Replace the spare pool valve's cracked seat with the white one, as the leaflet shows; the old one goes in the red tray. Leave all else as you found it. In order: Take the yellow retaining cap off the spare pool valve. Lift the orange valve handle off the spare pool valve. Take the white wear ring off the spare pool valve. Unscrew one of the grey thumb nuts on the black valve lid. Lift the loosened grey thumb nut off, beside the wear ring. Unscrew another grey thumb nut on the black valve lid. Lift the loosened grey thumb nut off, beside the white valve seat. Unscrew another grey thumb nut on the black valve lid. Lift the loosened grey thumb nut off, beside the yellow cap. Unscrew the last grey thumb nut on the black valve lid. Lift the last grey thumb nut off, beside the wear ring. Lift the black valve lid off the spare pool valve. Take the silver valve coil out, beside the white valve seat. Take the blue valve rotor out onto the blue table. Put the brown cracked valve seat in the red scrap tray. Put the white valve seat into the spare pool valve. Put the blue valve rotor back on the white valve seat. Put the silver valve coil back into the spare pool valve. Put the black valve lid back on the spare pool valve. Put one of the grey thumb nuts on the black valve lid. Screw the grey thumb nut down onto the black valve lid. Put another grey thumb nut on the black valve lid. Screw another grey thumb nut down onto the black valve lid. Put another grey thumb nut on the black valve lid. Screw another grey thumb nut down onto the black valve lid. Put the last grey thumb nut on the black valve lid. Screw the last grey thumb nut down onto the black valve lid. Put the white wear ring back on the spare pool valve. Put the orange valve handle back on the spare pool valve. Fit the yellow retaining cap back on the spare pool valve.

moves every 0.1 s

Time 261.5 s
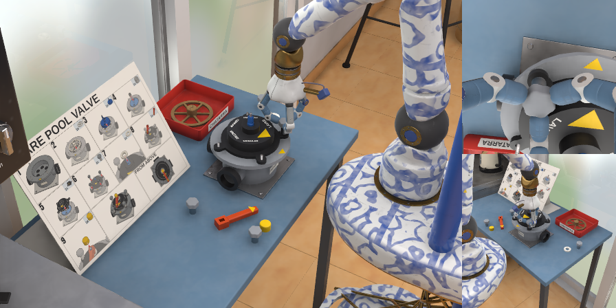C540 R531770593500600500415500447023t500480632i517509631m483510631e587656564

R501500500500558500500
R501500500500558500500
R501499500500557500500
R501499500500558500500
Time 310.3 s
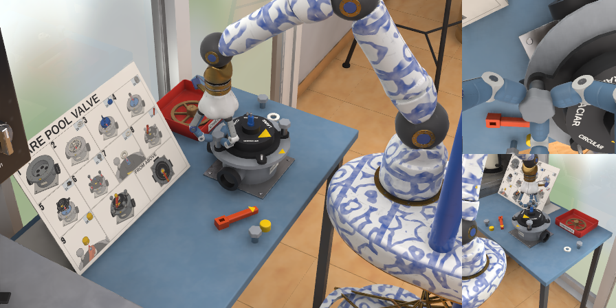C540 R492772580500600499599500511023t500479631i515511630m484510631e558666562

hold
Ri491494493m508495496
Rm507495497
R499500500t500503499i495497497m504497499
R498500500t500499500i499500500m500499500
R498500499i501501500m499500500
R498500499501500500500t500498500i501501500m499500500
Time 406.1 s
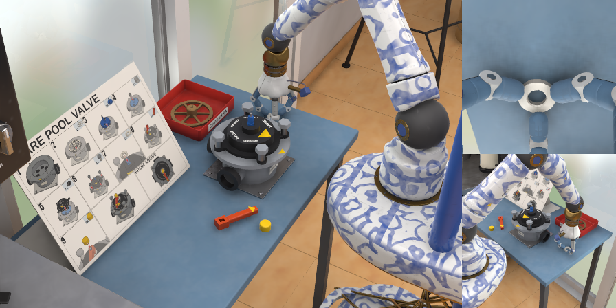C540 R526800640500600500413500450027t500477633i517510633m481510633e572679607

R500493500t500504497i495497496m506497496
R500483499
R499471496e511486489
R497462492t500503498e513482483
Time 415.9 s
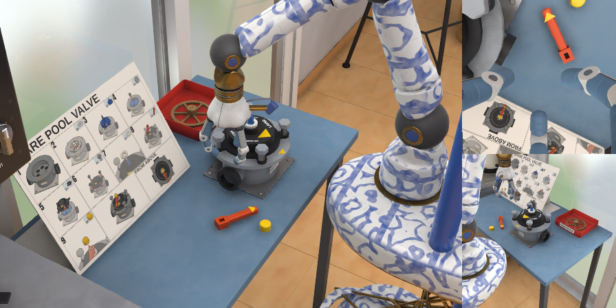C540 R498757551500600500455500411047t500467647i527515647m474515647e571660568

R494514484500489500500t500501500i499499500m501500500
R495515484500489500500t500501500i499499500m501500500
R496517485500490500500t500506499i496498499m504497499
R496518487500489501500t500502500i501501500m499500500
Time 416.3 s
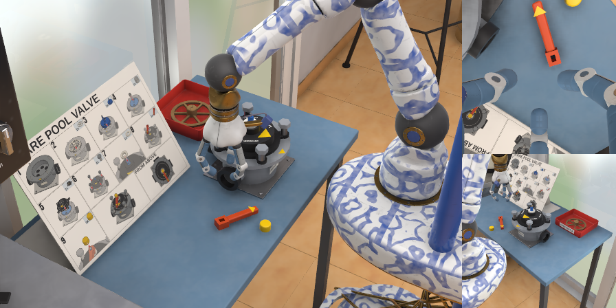C540 R496764544501600500469500405040t500470646i523513646m477513646e565663569

R496519489499489501500t500501500m498501500
R497519490499490500500
R497520492500490500500
R497521493500489500500
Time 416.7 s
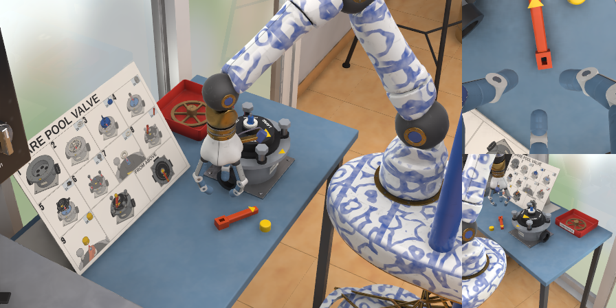C540 R495773540500600500485500401044t500470646i526515646m474515647e558667570

R499522494500490500500
R499522495500492501500
R499522496500493501500
R499521498500495500500
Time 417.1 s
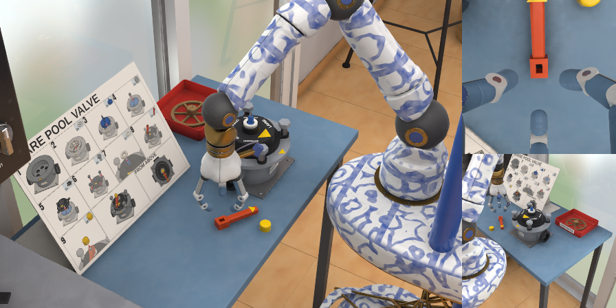C540 R494783538500600500498500400044t500470646i526515646m474515647e552671570

R499519499500497500500
R500515500
R501508500500499500500
R501503500
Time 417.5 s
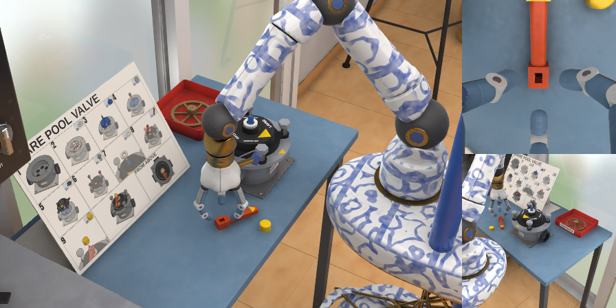C540 R494788538500600500500500400044t500470646i526515646m474515647e549674570

hold
hold
R500506500
R500512500
R500515500
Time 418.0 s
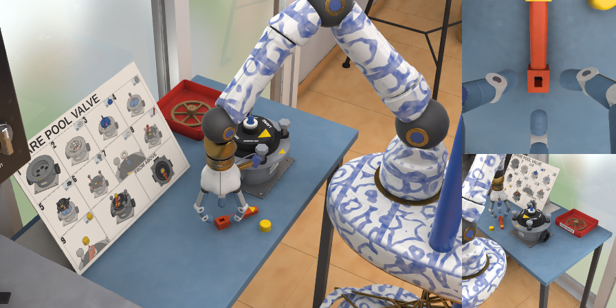C540 R494791538500600500500500400044t500470646i526515646m474515647e547675570

R500515501t500502500i498499500m502499500
R500513501t500504500i496498500m504498500
R500509500t500504500m504498500
R500505499t500504500i496498500m504498500
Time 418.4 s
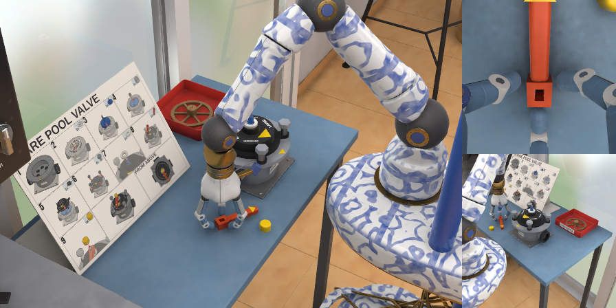C540 R494796538501600500500500400037t500473646i523513646m477513647e544678570

R500501500t500504500i496498500m504498500
Rt500504500i496498500m504498500
Rt500504500i496497500m504497500
Rt500504500i496497500m504497500
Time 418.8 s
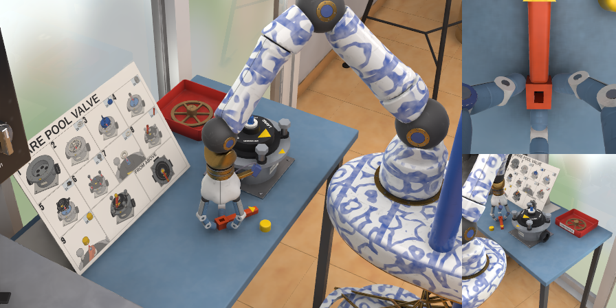C540 R494797538500600500500500400027t500478646i518511646m481511647e544678570

Rt500504500i496497500m504497500
Rt500501500i499499500m501500500
Rt500504498i494496497m506497497
R500499500t500508496i489493494m511494494
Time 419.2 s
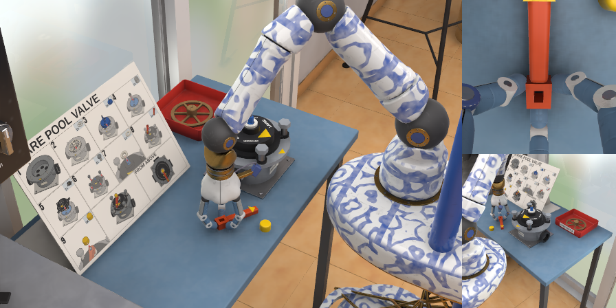C540 R494797538500600500500500400024t500479646i517510647m483509647e544678570

R500492500t500511495i486491492m514492492e504497503
R500482500e509492504
R501468501500502500500i487492493m511493494e517486502
R501457502500505500500m511494495e524481501
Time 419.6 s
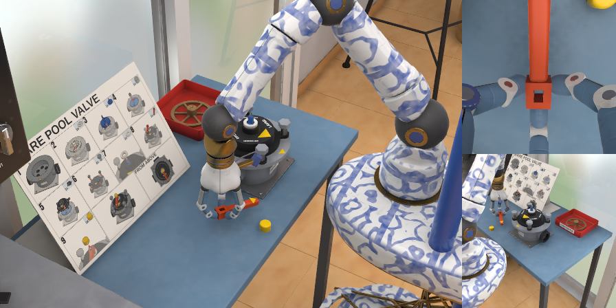C540 R494786538500600500498500400022t500480646i516510646m485508645e548675571

R503450507500510500500
R505448513500516500500
R507451521500520500500
R509455528500522499500
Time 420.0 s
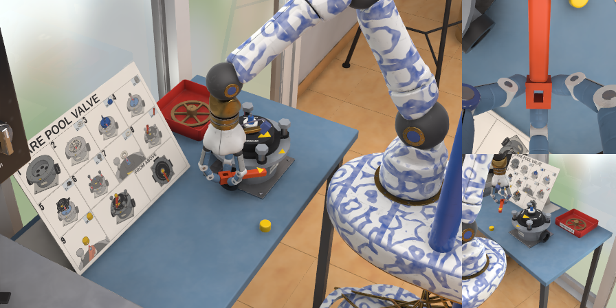C540 R496765545499600500473500404022t500480646i516510646m485509646e563665570

R512462536500524499500
R514469542500524500500
R516476547500523500500
R517483550500523499500
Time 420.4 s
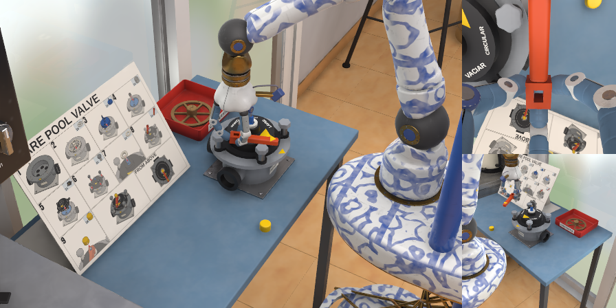C540 R502752564499600500442499419022t500480646i516510646m485509646e577659568

R516491551500523499500
R517496551500523499500
R515501544500521500500
R512504535501518500500
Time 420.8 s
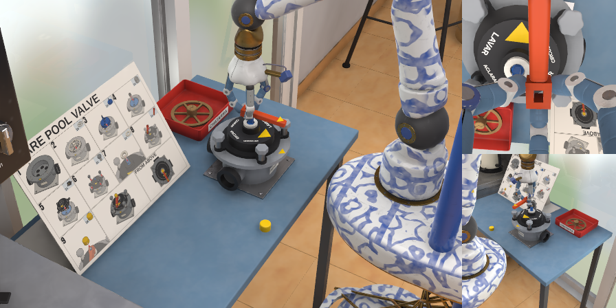C540 R509751585499600499418499442022t500480646i516510646m485509646e582657569

R508505522501512499500i488491493
R504505511501506499500
R501503504500502500500
hold
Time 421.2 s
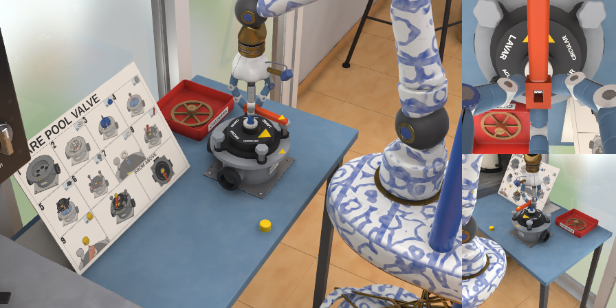C540 R510753589500600499414500450021t500480646i517509646m485509646e582657570

R500500500
R500500500501500500500
hold
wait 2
R500500499
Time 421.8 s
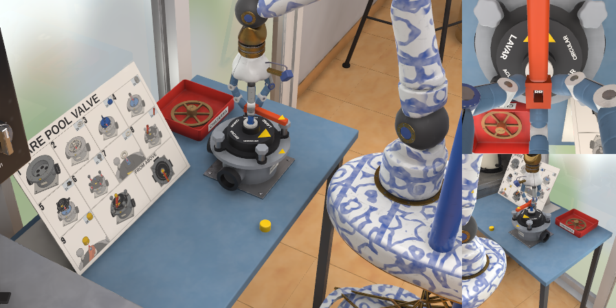C540 R510753589500600500414500450021t500480646i517509646m485509646e582657570

R500501499500501500500
R500503500i488491493m510494495
R500505500
R500505500
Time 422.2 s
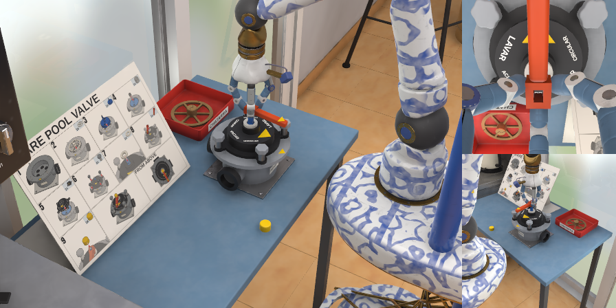C540 R510754589500600500413500450022t500480646i517509646m485509646e582658570

R500505500
R500506500
R500506500
R500505500
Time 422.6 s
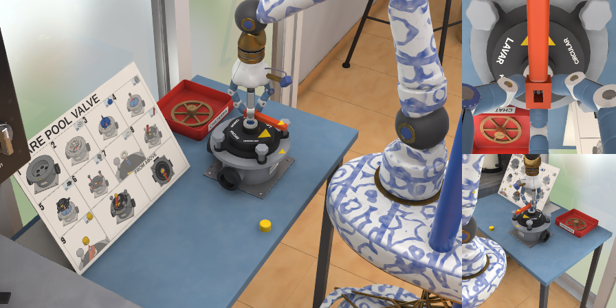C540 R510757589500600500413500450022t500480646i517509646m485509646e581658571

R500505500
R500505500
R500505500
R500505500
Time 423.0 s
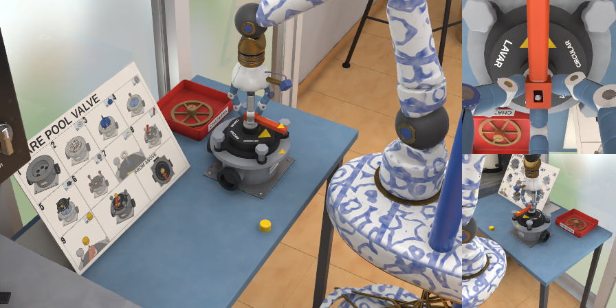C540 R510759589500600500413500450022t500480646i517509646m485509646e580658572

R500505500
R500505500
R500505500
R501504500
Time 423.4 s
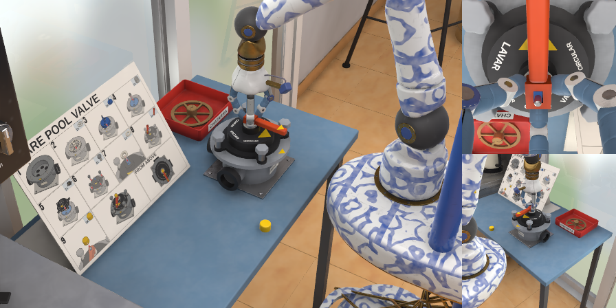C540 R510761589500600500413500450021t500480646i516509646m485509646e579659573

hold
R500500500
hold
Rt501511495i489490493m509493495
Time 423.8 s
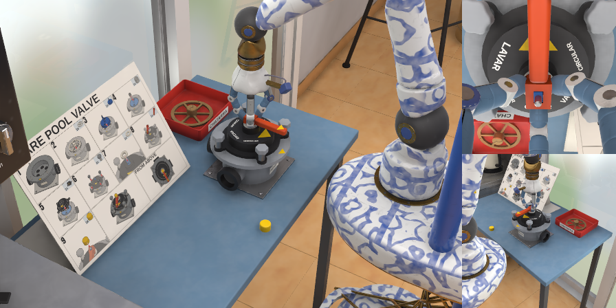C540 R510761589500600500413500450021t500480646i516510646m485508646e579659573

hold
hold
hold
hold
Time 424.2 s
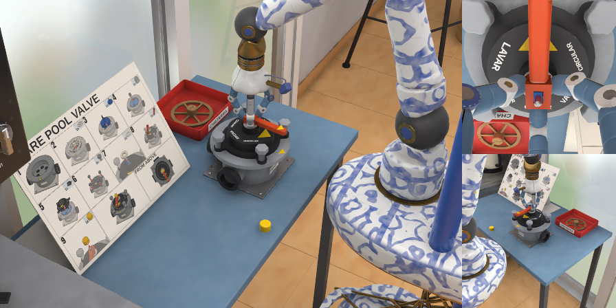C540 R510761589500600500413500450021t500480646i516509646m484508646e579659573

R500500500500499500500t500508496i491492495m508495496
Rt500503499i496497499m503498499
Rt500499500i501500500m499500500
Rt500499500i501501500m499501500
Rt500499500i501501500m499501500
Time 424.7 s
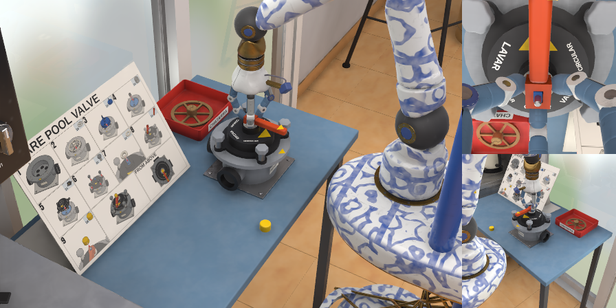C540 R510761589500600500414500450025t500478646i518510646m483509646e579659573

R501499500t500498500i502501500m498501500
R501492500t500495500i505502500m495503500
R500484500500501500500t500498500i503501500m497502500
R500479500t500497500i503502500m496503500
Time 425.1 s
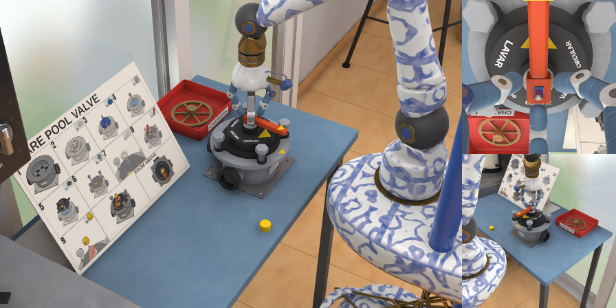C540 R510758589500600500413500450033t500475646i521512646m480511646e581658571

R500480499i502501500m497502500
R501486494
R502493486m498501500
R503499474i501501500
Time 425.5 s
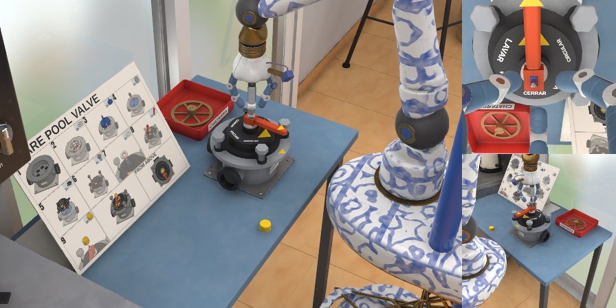C540 R511752586500600500413500450037t500473646i523513646m477513646e583657568

R505504463
R506509456
R508514452
R507518452
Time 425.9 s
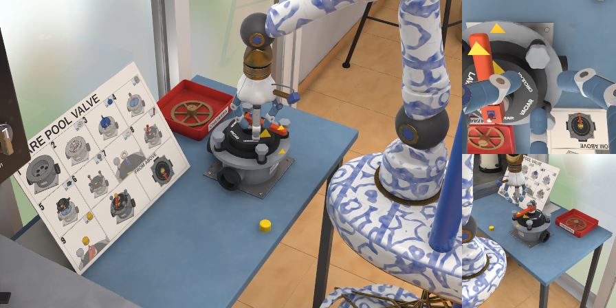C540 R514756568500600501413500450039t500473646i524514646m476513646e586656562

R507521454
R506524457
R506528459
R505533462
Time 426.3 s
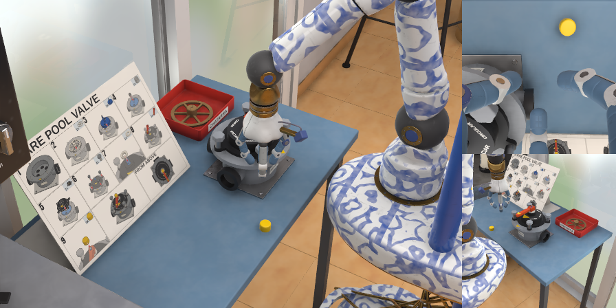C540 R517766549500600501413501451039t500473646i524514646m476513646e582656561

R505537467
R504538476
R503537484
R501530492
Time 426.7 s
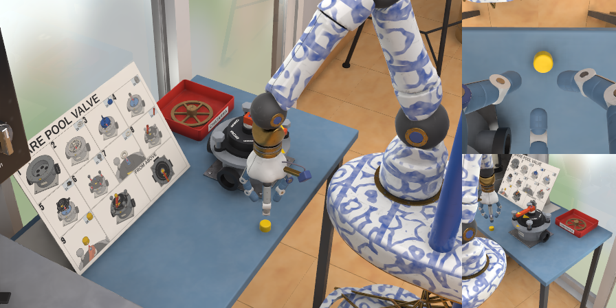C540 R519783537501600500413501451039t500473646i524514646m476513646e568661562

R500520497
R501510499
hold
R500499501
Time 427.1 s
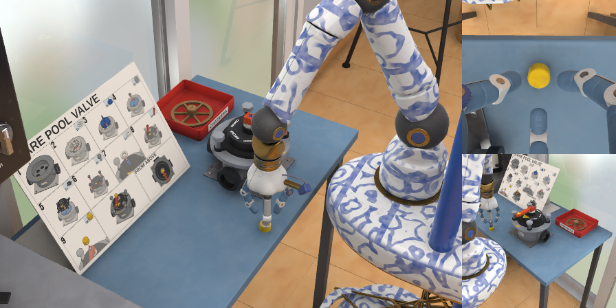C540 R519789536500600500413500451039t500473646i524514646m476513646e564663562

hold
hold
hold
R499506500
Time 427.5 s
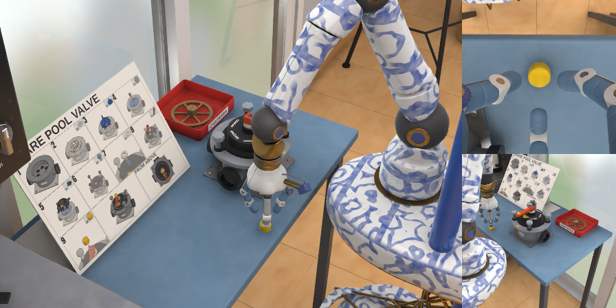C540 R519789536500600500413500451039t500473646i524514646m476513646e564663562

R499513500
R499516500
R500515500t500502500i499499500m502499500
R500512500t500504500i497498500m504498500
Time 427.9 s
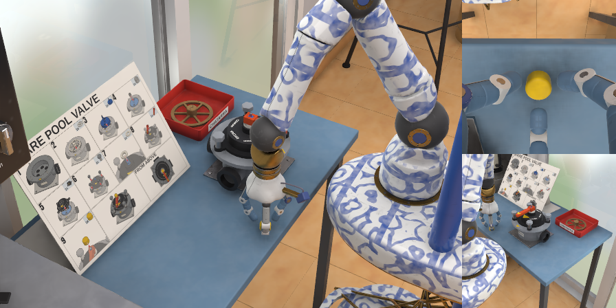C540 R519795536500600500413500451037t500474646i523514646m477513646e559666562

R500509500
R500505500t500504500i497498500m504498500
Rt500504500i497498500m504498500
Rt500504500i497498500m504498500
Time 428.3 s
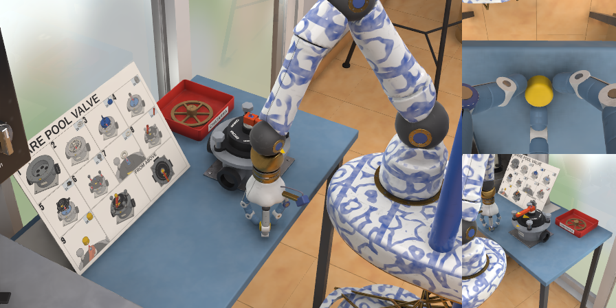C540 R519797536500600500413500451027t500479646i519511646m482510646e557667562

Rt500504500i497498500m504498500
Rt500504500i496498500m504498500
Rt500499500i500500501m501500500
Rt500504498i494496497m506497497
Rt500509495i488493493m512493493
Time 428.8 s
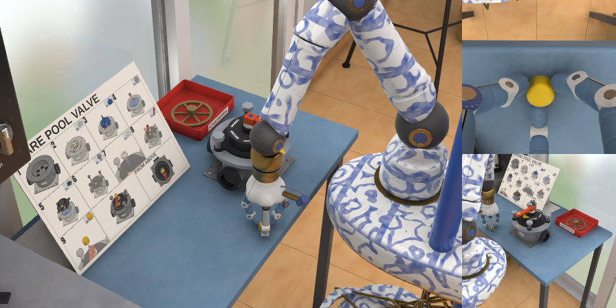C540 R519797536500600500413500451023t500481646i518510647m484509646e557667562

R500498500t500513494i484491491m515491491
R500491500
R500481501t500511495
R499468505
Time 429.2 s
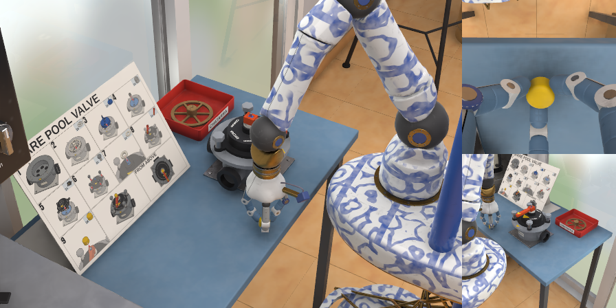C540 R519793536500600500413500451020t500483645i517510645m485508645e560665562

R499458510
R498454517
R497454523
R496457530
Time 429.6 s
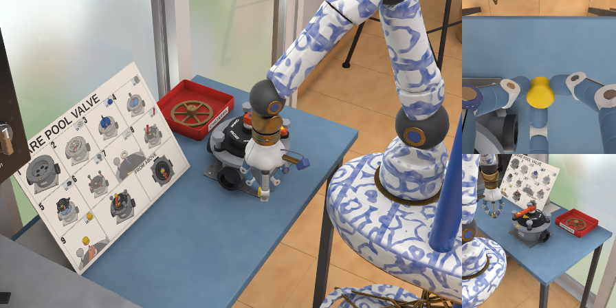C540 R517774544500600500413500450020t500483645i517510645m485508645e577658562

R496461536
R494465541
R494468544
R494473546
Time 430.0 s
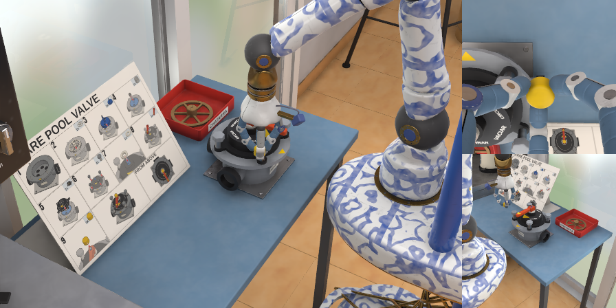C540 R515758560500600500413500450020t500483645i517510645m485508645e586655561

R493478549
R493484550
R494489547
R495496538
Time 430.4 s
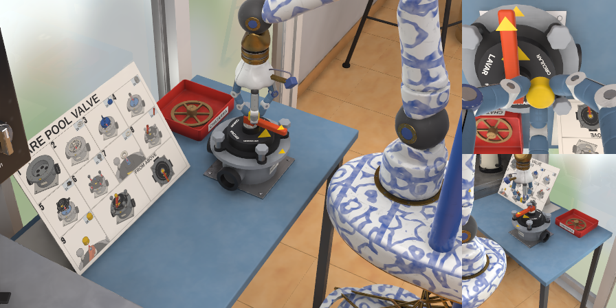C540 R512750582500600500413500450020t500483645i517510645m485508645e585656566

R496503528
R498507516
R499508506
R500505501
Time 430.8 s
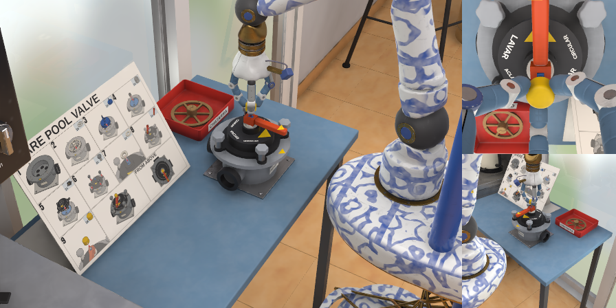C540 R510753590500600500413500450020t500483645i517510645m485508645e582657570

hold
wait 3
R500500500
hold
R500501500
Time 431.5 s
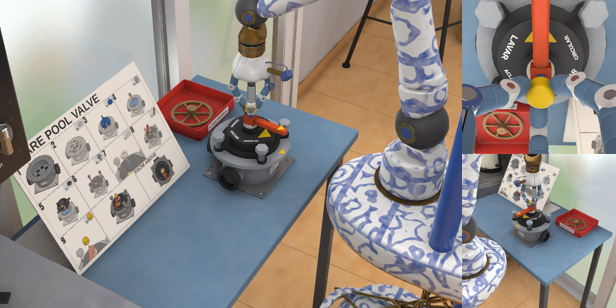C540 R510753590500600500413500450020t500483645i517510645m485508645e582657570

R500503500i486491492m514493493
R500504500
R500504500
R500505500
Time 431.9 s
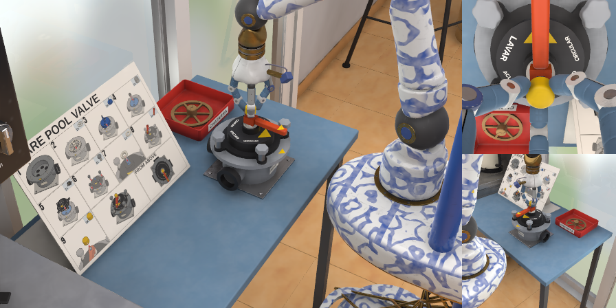C540 R510755590500600500413500450020t500483645i517509645m485509645e582658570

R500505500
R500504500
R500504500
R500504500
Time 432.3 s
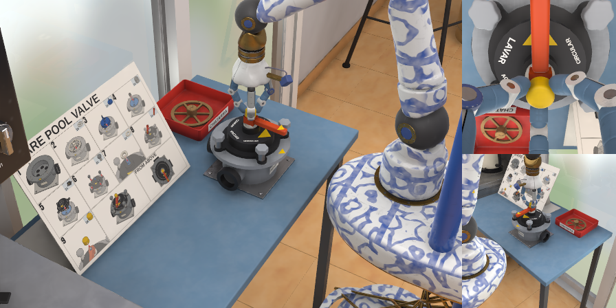C540 R510757590500600500413500450020t500483645i517509645m485508645e581658571

R500503500
hold
hold
R500500500
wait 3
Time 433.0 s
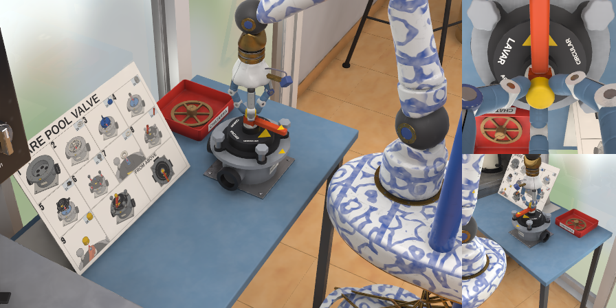C540 R510757589500600500413500450019t500483645i517509645m485508645e581658571

R500500500
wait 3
R500501500t500508497i489495495m509495496
R500502500500499500500t500502499i497498499m503498499
Rt500499500i501500500m499500500
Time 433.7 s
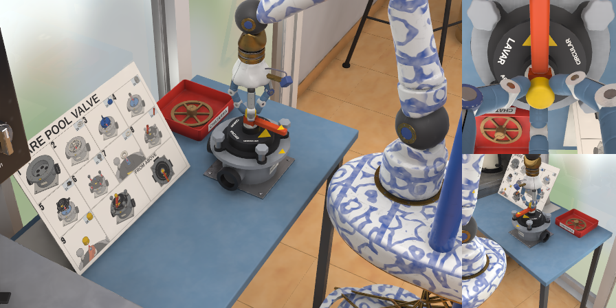C540 R510757589500600500413500450020t500482646i517509645m485508645e581658571

Rt500499500i501500500m499501500
Rt500498500i501501500m499501500
R501500500m499501500
R500495500
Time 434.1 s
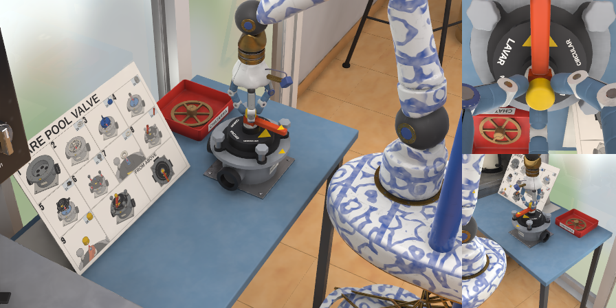C540 R510758589500600500414500450024t500480646i519510646m483509646e581658571

R500490500500501500500
R500488499t500499500m499501500
R500488499t500501501i499500501m501500501
R500490500t500503501i497499501m502499501
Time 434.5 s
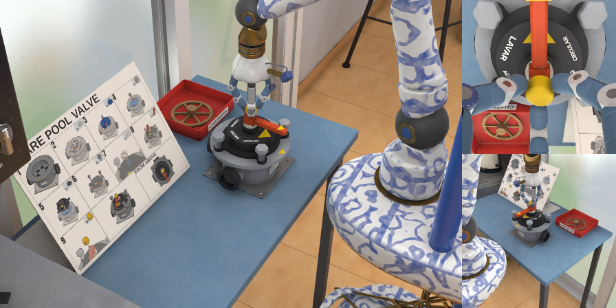C540 R510753589500600500413500450025t500479646i519510646m483510646e582657570

R500494500m503499501
R500497500t500501500i499500500m501500500
Rt500505498i494496497m507496497
Rt500510495i487492493m513492493
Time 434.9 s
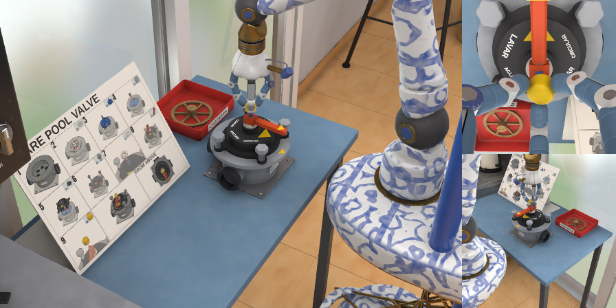C540 R510751589500600500413500450023t500481647i518510647m484510647e583657569

Rt500513493i483490490m516490490
Rt500512494i484491491m515491491
hold
Rm515492492
hold
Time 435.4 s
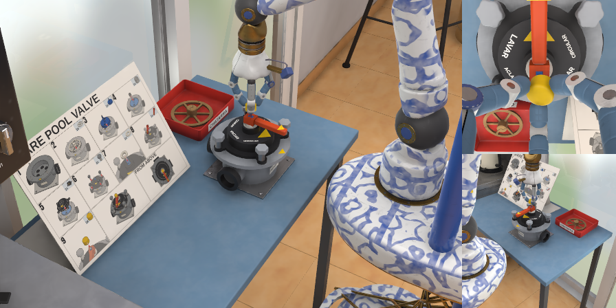C540 R510751589500600500413500450020t500483646i517510646m485508646e583657569

R500502500
R500504500
R500505500
R500505500
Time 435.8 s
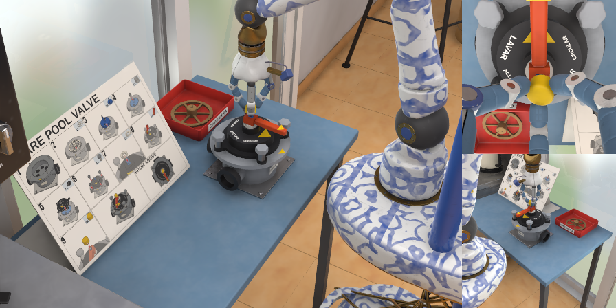C540 R510753589500600500413500450020t500483646i517510646m485508646e582657570

R500505500
R500506500
R500506500
R500507500
